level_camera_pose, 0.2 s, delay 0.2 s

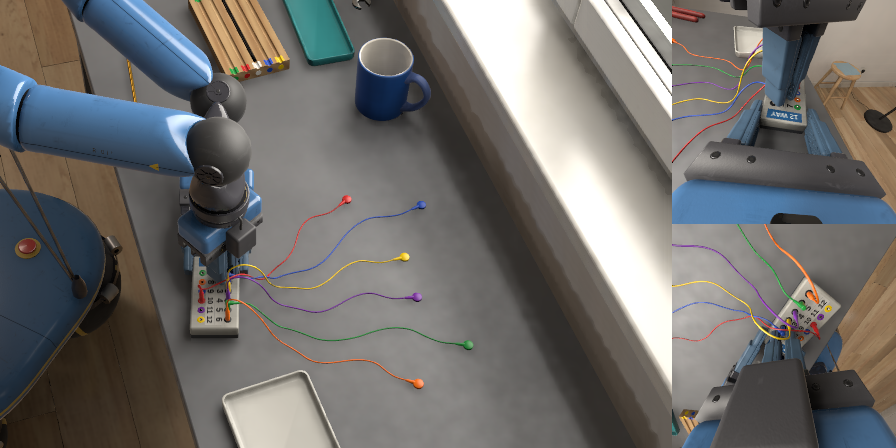R -76 1159 810, 0 100 0, -68 0 -73, 9. L -86 1184 834, 4 38 -92, -100 0 -4, 60. Camera 1205, 5 79 61, 100 -6 0
R481790453500600500432500427009 L478796458504538408400500496060

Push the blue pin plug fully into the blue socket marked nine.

R481790452500600500432500427000 L478798459504541409400500496050
